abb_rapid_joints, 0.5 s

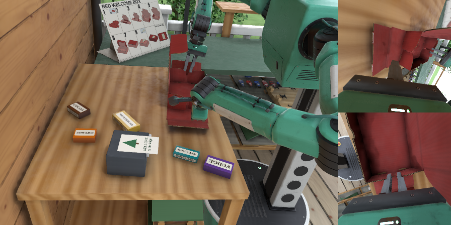R joints 107 49 -126 134 72 -53 -1, 437 -166 74, 18 22 -96, 98 -5 17, 16. L joints 69 70 -88 125 104 -47 40, 431 187 74, 0 -67 -74, -4 -74 67, 0. Torso joints 634. Base. Camera 571 1011 605, -5 -83 -55, -100 0 8
T_ROB_R: MoveAbsJ [107.2,49.4,-125.5,133.5,72.0,-52.8,-0.8], vmax, fine, tool0;
T_ROB_R: g_MoveTo 15.9;
T_ROB_L: MoveAbsJ [69.1,69.9,-88.1,125.3,104.3,-46.9,39.7], vmax, fine, tool0;
T_ROB_L: g_MoveTo 0.0;
Set_torso [634.4];
Set_base [0.0,0.0,0.0];

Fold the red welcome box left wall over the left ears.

T_ROB_R: MoveAbsJ [106.3,49.1,-126.0,133.1,71.1,-52.6,-0.4], vmax, fine, tool0;
T_ROB_R: g_MoveTo 17.2;
T_ROB_L: MoveAbsJ [64.0,75.7,-88.0,120.5,101.4,-43.2,31.1], vmax, fine, tool0;
T_ROB_L: g_MoveTo 0.1;
